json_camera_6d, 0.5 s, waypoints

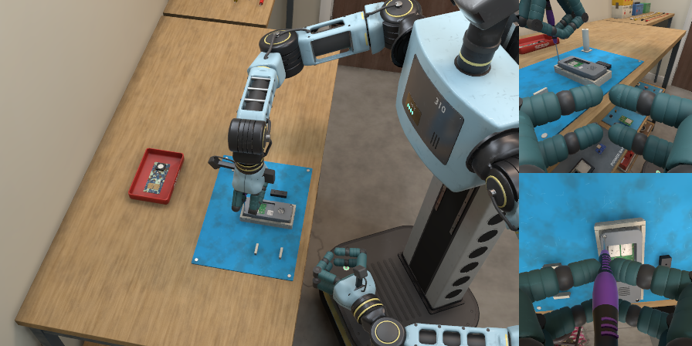R -16 63 1296, 3 61 79, 29 -76 58, 3, tips 18 -10 107, 19 9 107, -19 5 109, -19 -4 109. L 147 169 1213, -42 -64 65, 91 -33 26, 3, tips 19 10 109, 19 -10 109, -19 -10 109, -19 10 109. Base. Camera 1135, 0 -62 -79
{"right": {"position": [-0.016, 0.063, 1.296], "rotation": [-0.957, -0.210, 0.202, 0.290, -0.763, 0.578], "gripper": 0.003, "thumb": [0.018, -0.010, 0.107], "index": [0.019, 0.009, 0.107], "middle": [-0.019, 0.005, 0.109], "ring": [-0.019, -0.004, 0.109]}, "left": {"position": [0.147, 0.169, 1.213], "rotation": [-0.046, -0.696, -0.716, 0.908, -0.328, 0.260], "gripper": 0.003, "thumb": [0.019, 0.010, 0.109], "index": [0.019, -0.010, 0.109], "middle": [-0.019, -0.010, 0.109], "ring": [-0.019, 0.010, 0.109]}, "base": [0.000, 0.000, 0.000]}

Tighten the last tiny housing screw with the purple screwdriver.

{"right": {"position": [-0.019, 0.070, 1.294], "rotation": [-0.769, -0.487, 0.413, 0.638, -0.616, 0.462], "gripper": 0.000, "thumb": [0.018, 0.000, 0.100], "index": [0.028, -0.006, 0.094], "middle": [-0.019, -0.013, 0.092], "ring": [-0.019, 0.014, 0.092]}, "left": {"position": [0.147, 0.169, 1.213], "rotation": [-0.046, -0.696, -0.716, 0.908, -0.328, 0.260], "gripper": 0.003, "thumb": [0.019, 0.010, 0.109], "index": [0.019, -0.010, 0.109], "middle": [-0.019, -0.010, 0.109], "ring": [-0.019, 0.010, 0.109]}, "base": [0.000, 0.000, 0.000]}
